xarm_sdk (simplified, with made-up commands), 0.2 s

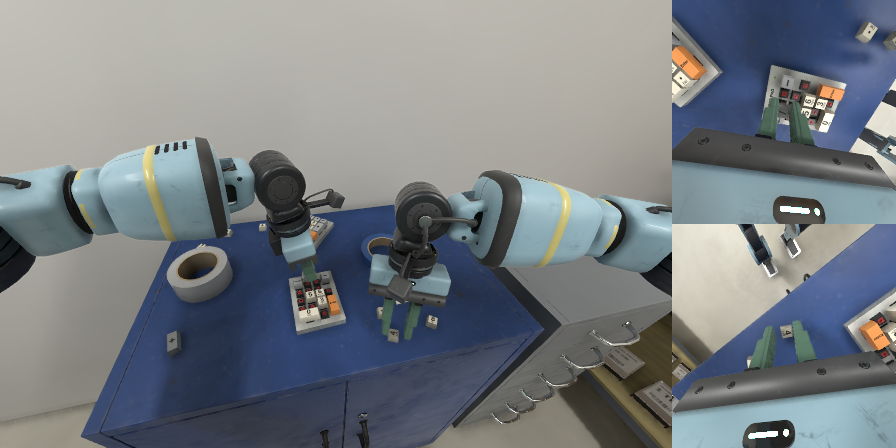R 404 -134 41, -27 9 -96, 32 95 0, 25. L 529 8 60, 3 -17 -98, -99 -16 -1, 17. Base. Camera 195 -9 435, 78 -8 -62, -11 -99 0
right.set_servo_cartesian([403.6, -134.3, 41.4, 179.8, -16.6, 161.5])
right.set_gripper_position(196)
left.set_servo_cartesian([529.2, 7.7, 60.2, -179.7, -9.9, -80.9])
left.set_gripper_position(128)
base.move(0.0, 0.0, 0.0)

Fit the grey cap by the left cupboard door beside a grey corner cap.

right.set_servo_cartesian([403.6, -133.7, 39.9, 179.8, -16.6, 161.4])
left.set_servo_cartesian([529.2, 7.9, 57.1, -179.6, -10.0, -80.9])
left.set_gripper_position(111)
base.move(0.1, 0.0, 0.0)
